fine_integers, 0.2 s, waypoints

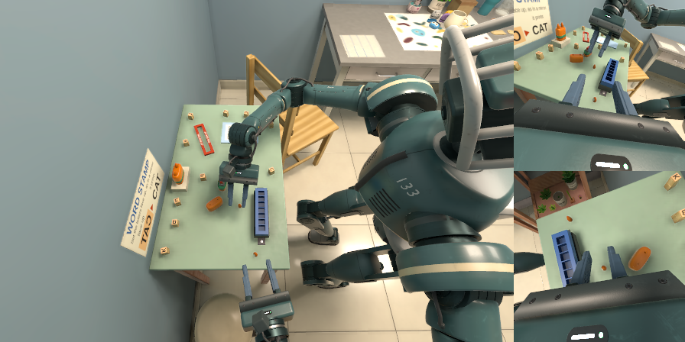R 482 9 83, 5 62 -79, 100 -6 1, 30. L 414 201 128, 24 -93 -28, -97 -25 1, 49. Base. Camera 429 281 744, 0 -50 -86, -100 -4 3
48184,935,8286,-19021,-17936,-6709,2958,41445,20083,12769,16315,-12486,12136,4854,0,0,0

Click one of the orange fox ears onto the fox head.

45474,5355,8302,-18997,-18009,-6629,2958,41426,20083,12790,16314,-12484,12139,4854,3,0,0
